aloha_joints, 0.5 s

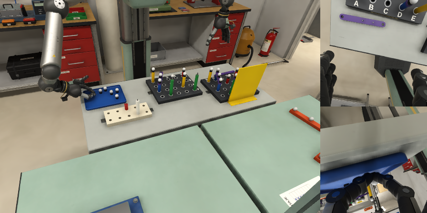R joints 62 60 -124 48 -52 76 -94, 347 -472 871, -14 80 -58, -97 0 23, 0, tips 0 -10 145, 23 102 129, 0 6 147, -23 103 129. L joints 118 61 -130 125 -70 2 -120, 414 317 1053, 0 0 -100, 0 -100 0, 126, tips 0 76 145, 23 -74 147, 0 -74 147, -23 -74 147. Torso joints 872. Base. Camera 1276 -611 1540, -64 40 -65, 50 87 4
[2.062, 1.064, -2.273, 2.189, -1.221, 0.039, -2.093, 1.00, 0.000, 0.076, 0.145, 0.023, -0.074, 0.147, 0.000, -0.074, 0.147, -0.023, -0.074, 0.147, 1.091, 1.050, -2.160, 0.844, -0.907, 1.318, -1.646, 0.00, 0.000, -0.010, 0.145, 0.023, 0.102, 0.129, 0.000, 0.006, 0.147, -0.023, 0.103, 0.129, 0.872, 0.000, 0.000, 0.000]

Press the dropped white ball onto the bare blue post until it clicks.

[2.062, 1.064, -2.273, 2.188, -1.221, 0.040, -2.094, 1.00, 0.000, 0.076, 0.145, 0.023, -0.074, 0.147, 0.000, -0.074, 0.147, -0.023, -0.074, 0.147, 1.169, 1.306, -1.915, 1.298, -0.974, 0.757, -1.461, 0.29, 0.000, -0.028, 0.145, 0.023, 0.103, 0.129, 0.000, 0.027, 0.146, -0.023, 0.102, 0.129, 0.872, 0.000, 0.000, 0.000]
